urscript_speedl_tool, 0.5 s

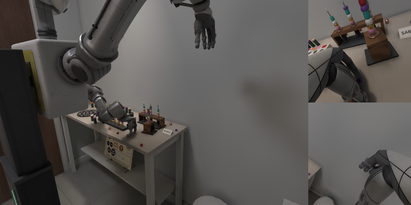R 211 -39 764, 0 100 0, 62 0 78, 104, tips 9 -10 133, 25 112 135, 7 113 135, -11 113 131. L -144 482 972, 17 98 -4, -26 0 -97, 3, tips 17 -36 122, 19 -65 123, 7 -47 73, -11 -45 65. Base. Camera 1298, -1 27 96, 100 2 0

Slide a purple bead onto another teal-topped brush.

speedl(in_tool([0.000, 0.000, 0.000, 0.00, 0.00, 0.00]), a=5) # right
rq_move(0) # right
set_thumb([0.000, 0.000, 0.000]) # right
set_index([0.000, 0.000, 0.000]) # right
set_middle([0.000, 0.000, 0.000]) # right
set_ring([0.000, 0.000, 0.000]) # right
speedl(in_tool([0.014, -0.005, -0.058, -0.01, 0.00, 0.03]), a=5) # left
rq_move(254) # left
set_thumb([0.000, 0.000, 0.000]) # left
set_index([0.000, 0.000, 0.000]) # left
set_middle([0.000, 0.000, 0.000]) # left
set_ring([0.000, 0.000, 0.000]) # left
set_base([0.000, 0.000, 0.000])
